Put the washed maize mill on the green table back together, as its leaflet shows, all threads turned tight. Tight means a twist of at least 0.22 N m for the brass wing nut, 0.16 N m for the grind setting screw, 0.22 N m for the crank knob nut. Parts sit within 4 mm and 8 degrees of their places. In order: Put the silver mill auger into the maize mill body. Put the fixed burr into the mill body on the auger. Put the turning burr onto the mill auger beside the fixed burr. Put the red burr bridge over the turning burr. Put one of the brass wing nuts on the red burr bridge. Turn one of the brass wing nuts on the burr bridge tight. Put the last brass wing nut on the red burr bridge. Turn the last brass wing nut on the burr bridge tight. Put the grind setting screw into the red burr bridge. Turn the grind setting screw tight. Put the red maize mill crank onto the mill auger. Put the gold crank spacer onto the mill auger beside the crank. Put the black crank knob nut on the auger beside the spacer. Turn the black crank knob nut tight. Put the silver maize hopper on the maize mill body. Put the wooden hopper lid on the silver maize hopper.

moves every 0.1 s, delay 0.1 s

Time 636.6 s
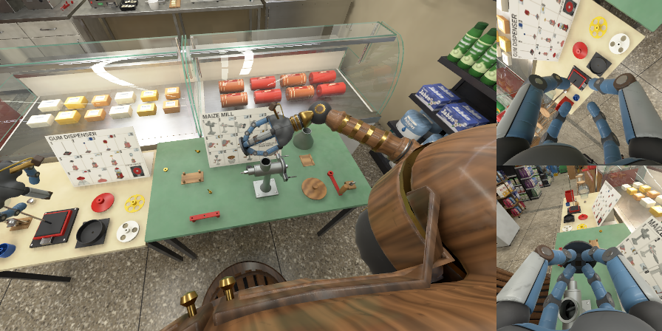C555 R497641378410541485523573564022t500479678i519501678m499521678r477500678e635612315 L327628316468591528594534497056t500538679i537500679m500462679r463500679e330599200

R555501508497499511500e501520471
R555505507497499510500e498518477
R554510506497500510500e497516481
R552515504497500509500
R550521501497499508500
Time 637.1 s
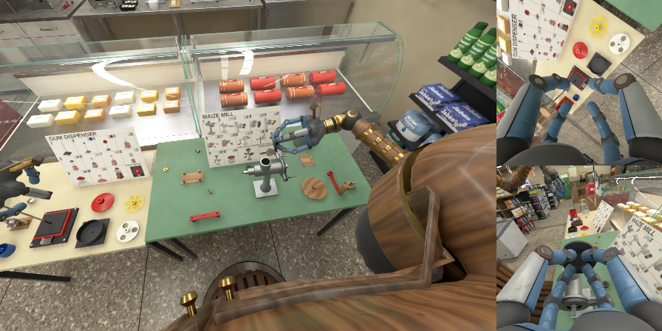C555 R527642383404522484508580560022t500479678i519501678m499521678r477500678e636623298 L327628316468591528594534497056t500538679i537500679m500462679r463500679e329599200

R547527499497499508500
R542534497496499507500t499525484i466497477e491513497
R536540495497499506500e490512501
R525545491497499506500e487516502
R512548487497499505500e484519502
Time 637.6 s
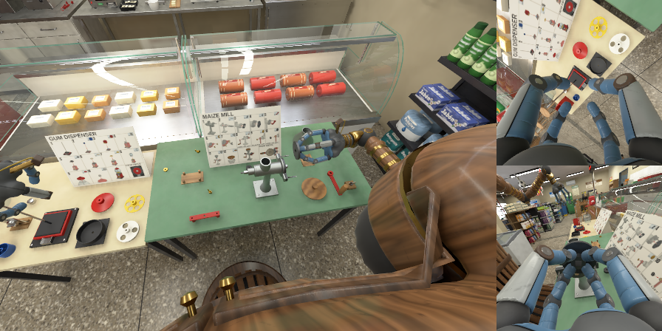C555 R551658382402507484497583556022t500479678i519501678m499521678r477500678e632631292 L327628316468591528594534497056t500538679i537500679m500462679r463500679e329599200

R495540487498499503500e484518501
R481528488498499502500e486515499
R479515491t499525484i467497477r539499473e490511499
R485506494500500501500t499526483e494506499
R492501497t499526483i467496477
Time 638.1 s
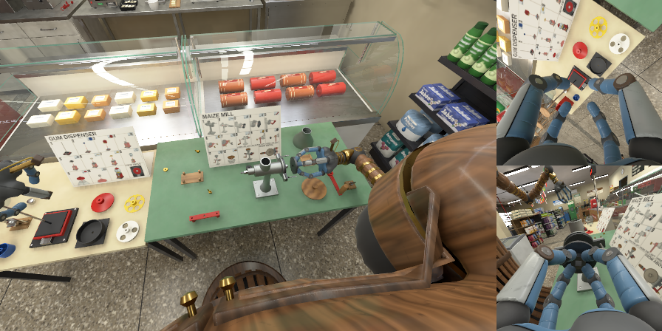C555 R549676377401500483491585552022t500479678i519501678m499521678r477500678e625639291 L327628316468591527594534497056t500538679i537500679m500462679r463500679e329599200

Rt499525484
Rt499525484
Rt499526484i467497478
Rt499526484
Rt499526483
Rt499526483m499465475
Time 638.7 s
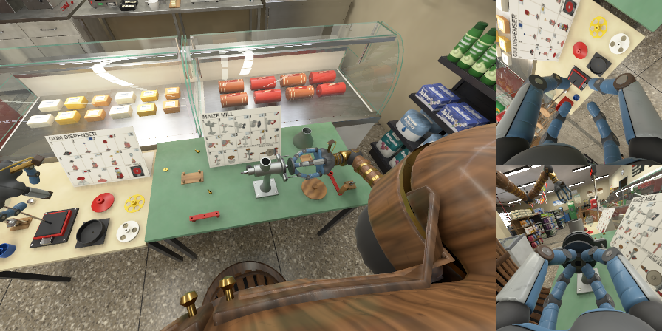C555 R547677376401500483491584553022t500479678i519500678m499521678r477500678e624640291 L327628316468591528594534497056t500538679i537500679m500462679r463500679e329599200

Rt499526483
Rt499526483r540499473
Rt498526483
R500499498t498526483i468496478
Rt498526483
Rt498526483
Rt498526483
Rt498526483
Rt498526483i468496479
R499498500t498526483
R498497501500498501500t498526483
R496497500t498526483
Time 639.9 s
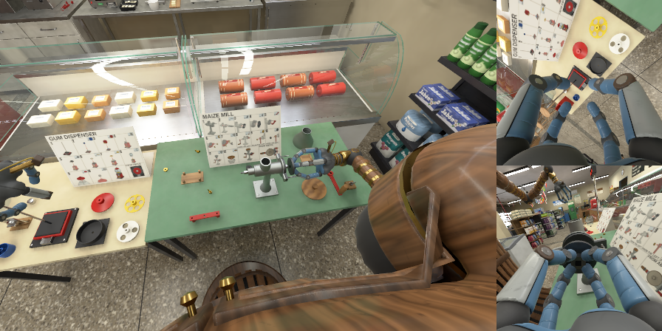C555 R547677376402500483491584553022t500479678i519500678m499521678r477501678e624640291 L327628316468591528594534497056t500538679i537500679m500462679r463500679e329599200

R495498499t498526483
R495499498t498526483
R496499498t498526483
R495499498t498526483
R495499498t498526483
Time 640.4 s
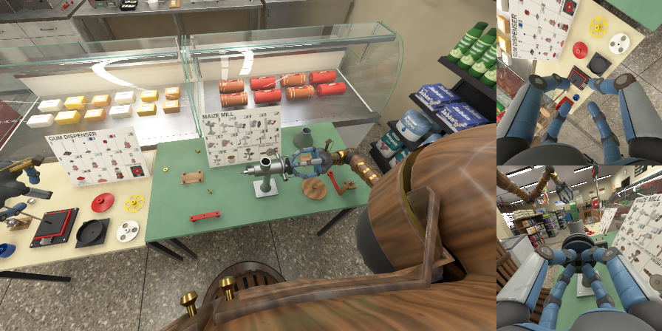C555 R544677376402499481489584553022t500479678i519500678m499521678r477501678e623641292 L327628316468591528594534497056t500538679i537500679m500462679r463500679e329599200

R495499498t498526483i469496479r540498472
R495499498t498526482
R495499498t498526482
R496499498t498526483i469497480
R495499498t498526483
